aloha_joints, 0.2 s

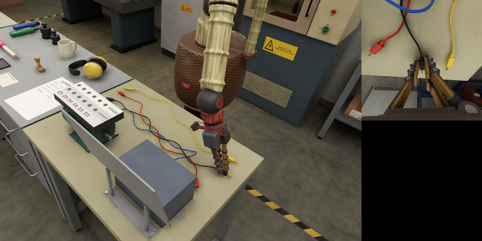R joints -36 37 33 79 40 27 -99, 509 444 28, -6 32 -95, -99 -16 1, 13. Torso joints 334. Camera 1095 699 757, -60 -47 -65, -67 74 7
[-0.622, 0.647, 0.580, 1.386, 0.692, 0.479, -1.723, 0.10, 0.334]

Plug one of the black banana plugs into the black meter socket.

[-0.600, 0.584, 0.599, 1.426, 0.745, 0.469, -1.716, 0.00, 0.334]
